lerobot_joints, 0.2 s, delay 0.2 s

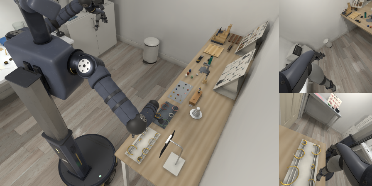R joints -45 59 8 101 -103 92 29, 119 -459 902, -3 2 -100, -88 47 4, 55, tips 15 -3 124, 15 89 123, 6 44 75, -10 40 67, -21 39 60. L joints 78 18 -54 104 46 -112 62, 547 42 1322, 0 0 -100, -100 0 0, 96, tips 15 12 123, 21 -106 124, 4 -106 125, -13 -107 122, -28 -104 102. Torso joints 899. Base. Camera -421 -689 1945, 61 27 -74, 43 -90 3
{"right_j1.pos": -44.8, "right_j2.pos": 59.2, "right_j3.pos": 8.1, "right_j4.pos": 100.9, "right_j5.pos": -103.0, "right_j6.pos": 91.6, "right_j7.pos": 28.7, "right_grip.pos": 57, "right_thumb_x.pos": 15.1, "right_thumb_y.pos": -3.4, "right_thumb_z.pos": 124.1, "right_index_x.pos": 15.1, "right_index_y.pos": 88.7, "right_index_z.pos": 123.3, "right_middle_x.pos": 6.1, "right_middle_y.pos": 43.5, "right_middle_z.pos": 74.7, "right_ring_x.pos": -9.9, "right_ring_y.pos": 39.9, "right_ring_z.pos": 66.5, "right_little_x.pos": -20.9, "right_little_y.pos": 38.6, "right_little_z.pos": 59.7, "left_j1.pos": 78.3, "left_j2.pos": 17.8, "left_j3.pos": -54.1, "left_j4.pos": 104.3, "left_j5.pos": 46.1, "left_j6.pos": -111.8, "left_j7.pos": 62.4, "left_grip.pos": 100, "left_thumb_x.pos": 15.0, "left_thumb_y.pos": 12.0, "left_thumb_z.pos": 123.1, "left_index_x.pos": 21.1, "left_index_y.pos": -105.6, "left_index_z.pos": 124.2, "left_middle_x.pos": 4.0, "left_middle_y.pos": -106.2, "left_middle_z.pos": 125.3, "left_ring_x.pos": -12.6, "left_ring_y.pos": -106.9, "left_ring_z.pos": 121.5, "left_little_x.pos": -28.2, "left_little_y.pos": -104.4, "left_little_z.pos": 102.2, "t1.pos": 899.0, "forward.pos": 0.0, "left.pos": 0.0, "turn_left.pos": 0.0}

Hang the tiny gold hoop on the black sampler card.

{"right_j1.pos": -36.6, "right_j2.pos": 57.7, "right_j3.pos": -0.6, "right_j4.pos": 94.5, "right_j5.pos": -106.8, "right_j6.pos": 90.4, "right_j7.pos": 24.8, "right_grip.pos": 40, "right_thumb_x.pos": 15.3, "right_thumb_y.pos": 6.4, "right_thumb_z.pos": 121.2, "right_index_x.pos": 16.7, "right_index_y.pos": 71.3, "right_index_z.pos": 107.9, "right_middle_x.pos": 6.2, "right_middle_y.pos": 43.2, "right_middle_z.pos": 75.0, "right_ring_x.pos": -9.8, "right_ring_y.pos": 40.2, "right_ring_z.pos": 66.5, "right_little_x.pos": -20.6, "right_little_y.pos": 38.5, "right_little_z.pos": 59.8, "left_j1.pos": 78.3, "left_j2.pos": 17.8, "left_j3.pos": -54.1, "left_j4.pos": 104.3, "left_j5.pos": 46.1, "left_j6.pos": -111.8, "left_j7.pos": 62.4, "left_grip.pos": 100, "left_thumb_x.pos": 15.0, "left_thumb_y.pos": 12.0, "left_thumb_z.pos": 123.1, "left_index_x.pos": 21.1, "left_index_y.pos": -105.6, "left_index_z.pos": 124.2, "left_middle_x.pos": 4.0, "left_middle_y.pos": -106.2, "left_middle_z.pos": 125.3, "left_ring_x.pos": -12.6, "left_ring_y.pos": -106.9, "left_ring_z.pos": 121.5, "left_little_x.pos": -28.2, "left_little_y.pos": -104.3, "left_little_z.pos": 102.2, "t1.pos": 899.0, "forward.pos": 0.2, "left.pos": 0.0, "turn_left.pos": 0.0}
